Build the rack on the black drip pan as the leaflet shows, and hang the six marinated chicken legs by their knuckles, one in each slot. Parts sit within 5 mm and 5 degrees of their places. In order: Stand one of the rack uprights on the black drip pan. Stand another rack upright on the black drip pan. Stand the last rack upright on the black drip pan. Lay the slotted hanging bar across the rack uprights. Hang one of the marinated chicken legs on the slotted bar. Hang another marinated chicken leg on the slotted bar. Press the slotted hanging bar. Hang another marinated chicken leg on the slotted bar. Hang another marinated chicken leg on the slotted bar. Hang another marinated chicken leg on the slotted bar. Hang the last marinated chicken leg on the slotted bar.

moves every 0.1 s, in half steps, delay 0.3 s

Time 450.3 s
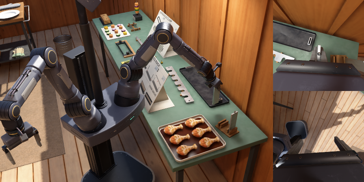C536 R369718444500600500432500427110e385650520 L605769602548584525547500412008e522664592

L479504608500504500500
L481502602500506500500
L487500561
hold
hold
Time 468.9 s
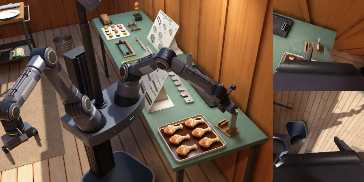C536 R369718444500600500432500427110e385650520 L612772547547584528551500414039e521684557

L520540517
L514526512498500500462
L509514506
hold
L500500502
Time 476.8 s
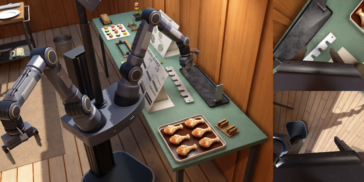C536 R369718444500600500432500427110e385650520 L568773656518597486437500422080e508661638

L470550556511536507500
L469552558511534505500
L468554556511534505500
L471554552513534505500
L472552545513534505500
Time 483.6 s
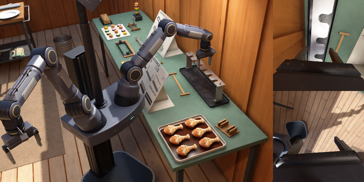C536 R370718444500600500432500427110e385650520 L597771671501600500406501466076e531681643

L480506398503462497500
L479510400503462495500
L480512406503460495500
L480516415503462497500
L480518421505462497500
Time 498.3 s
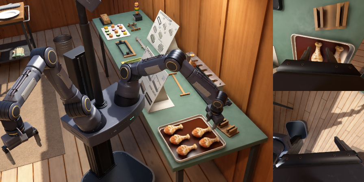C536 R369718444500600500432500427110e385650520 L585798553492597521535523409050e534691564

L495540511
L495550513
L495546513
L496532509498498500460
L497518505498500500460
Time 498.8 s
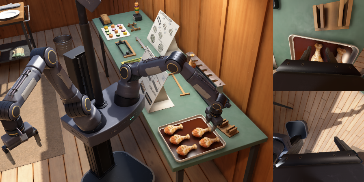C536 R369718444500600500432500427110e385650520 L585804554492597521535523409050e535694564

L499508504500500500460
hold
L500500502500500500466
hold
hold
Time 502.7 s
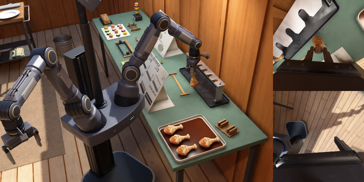C536 R369718444500600500432500427110e385650520 L575773654500600500444500417033e520664628

L502498608500530498500
L501500603502528499500
L502502577502522500500
L500502549502514500500
L500500525
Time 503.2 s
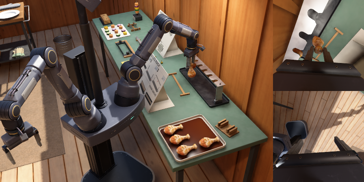C536 R369718444500600500432500427110e385650520 L576772683500600499424500435033e525673639

L500498508500502498500
hold
hold
hold
hold
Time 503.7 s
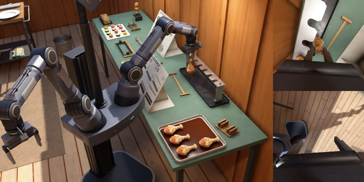C536 R369718444500600500432500427110e385650520 L576773696500600500417500445033e527679645

L499498498
hold
L499498498
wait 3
L510498502497500503490
L525500508497500505500
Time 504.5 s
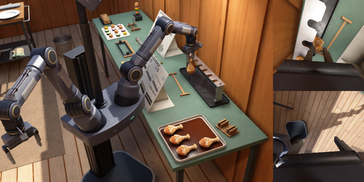C536 R369718444500600500432500427110e385650520 L576773695500600500417500445033e527679645

L540502512497500503500
L546502513498500501500
L542500512
L533502510
L517504506
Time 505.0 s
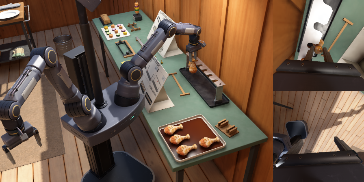C536 R369718444500600500432500427110e385650520 L583773697497600498417497445032e531684647

L503508503500500500514
hold
L498500500
hold
hold
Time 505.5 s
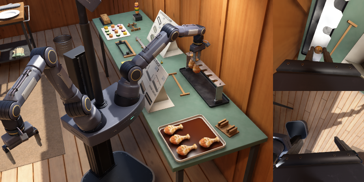C536 R370718444500600500432500427110e385650520 L588775699497600498417496445031e535692650

hold
hold
hold
L498482500
L499466496502498499500
L493456469502490499500
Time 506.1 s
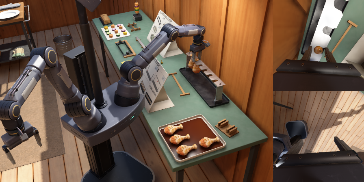C536 R369718444500600500432500427110e385650520 L588775699497600498417496445045e535693650

L482458440503480497505
L476468416503476497500
L471482402503476497500
L468492395503474497500
L467498393503474497500
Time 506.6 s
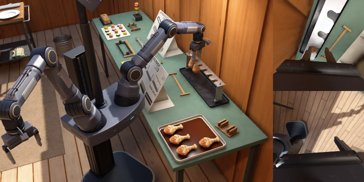C536 R370718444500600500432500427110e385650520 L586766691499600499422499437045e532683645

L466504395502474499500
L468510397502474499500
L468514397502472499500
L467520399505472497500
L467526399505470497500
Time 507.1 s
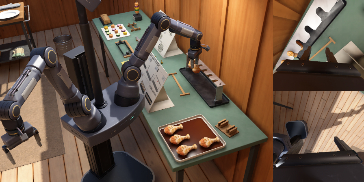C536 R369718444500600500432500427110e385650520 L578766663502600503439503421050e521665631

L468530404504470499500
L468536404504468499500
L468542405504468499500
L467544407504468499500e517502449
L468544405504468499500
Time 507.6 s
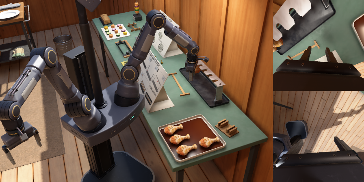C536 R369718444500600500432500427110e385650520 L570773637503600508462508408050e514659623

L468542405506468499500
L466542405506468499500
L464538403504468499500
L465536401504470499500
L467530401504472499500
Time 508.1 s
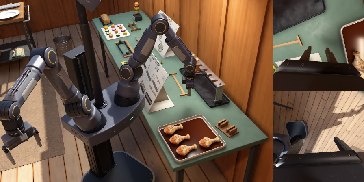C536 R369718444500600500432500427110e385650520 L561784612501599514490514401050e518660609

L467526401504474501500
L467522401504474501500
L466522403504474501500
L467520401504474501500
L468516405503476503500
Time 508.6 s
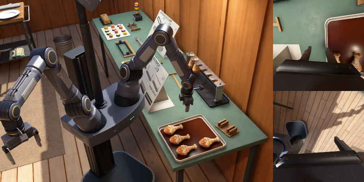C536 R369718444500600500432500427110e385650520 L552793586497598518516519403050e520664586

L476512430501480502500
L483510459500486500500
L492506482
L497502495500498500500
hold
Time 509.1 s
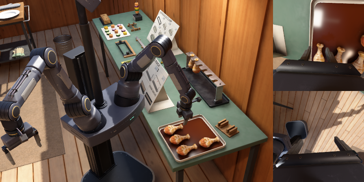C536 R369718443500600500432500427110e385650520 L545797563492597521535522409050e516671567

hold
hold
hold
L501500504
hold
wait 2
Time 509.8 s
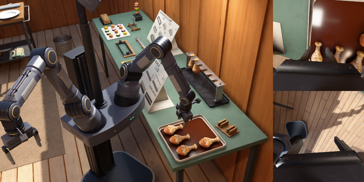C536 R369718444500600500432500427110e385650520 L544798562492597521537522410050e516672565

L499510506
L498524508
L495540511
L495550513
L495544513
L496532507500502500460
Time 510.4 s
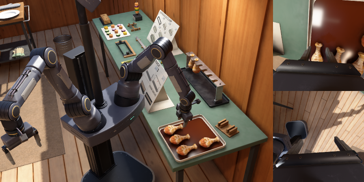C536 R369718444500600500432500427110e385650520 L544800563492597521537523410050e517673564

L499518506500502500460
L499508504498500500460
L500502502
L500500502500500500460
L500500502500500500466
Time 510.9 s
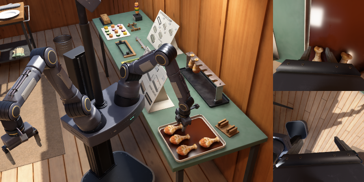C536 R369718444500600500432500427110e385650520 L543810565492597521536523410050e522680561

L500500502500500500500
hold
hold
L498484501500500500497
L494464501
L490440500498500500500
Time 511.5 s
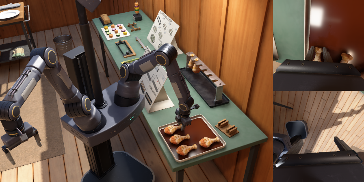C536 R369718444500600500432500427110e385650520 L543811565492597521537523410031e522680561

L484422496494500499496
L478412490489500495508
L470414488485500494508
L463416485480500491508
L461422490476502490500
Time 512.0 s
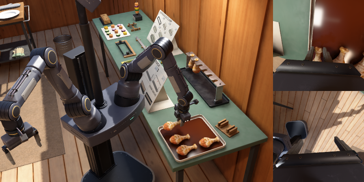C536 R369718444500600500432500427110e385650520 L541799564492598519537521409032e516671566

L480440524481514493500
L507460562488526497500
L530476588496530501500
L539484600500532502500
L542488605502530500500
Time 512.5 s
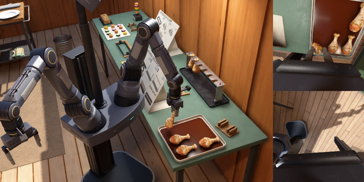C536 R369718444500600500432500427110e385650520 L533779563500600502534502406033e502654588

L542490605500530498500
L542492603500530498500
L542492603500532500500
L542494603502532500500
L542494605502532500500
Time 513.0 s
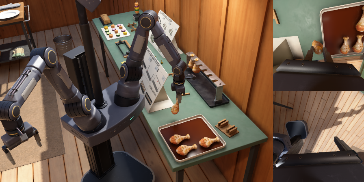C536 R369718444500600500432500427110e385650520 L543775588500600499507499400033e503652610

L541496603502532500500
L541496603500532498500
L541498601500534498500
L540498605500536500500
L540500605500538500500
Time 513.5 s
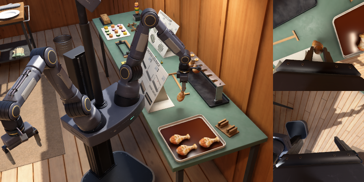C536 R369718444500600500432500427110e385650520 L554773615499600500478500403033e506654618

L539500600500538498500
L540498605502538499500
L540498605502536500500
L541498603500534500500
L541496601500534498500
